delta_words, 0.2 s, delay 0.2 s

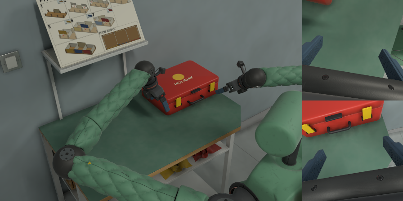R 334 1002 1494, -43 65 63, 83 0 56, 110. L 5 992 1369, 28 94 19, 56 0 -83, 109. Camera 1978, -2 58 81, 100 3 0

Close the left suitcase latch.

done
